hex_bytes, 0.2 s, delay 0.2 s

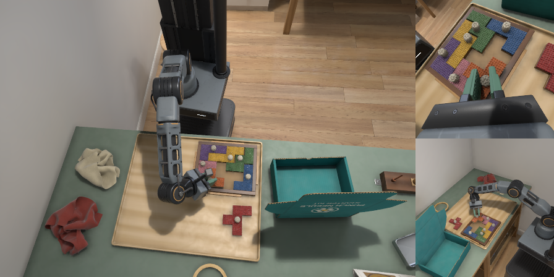R -51 996 307, 63 65 43, 56 0 -83, 19. Base. Camera 1066, -5 90 43, 100 6 0

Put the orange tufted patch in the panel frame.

7D67FA82F800800800FEE800800800
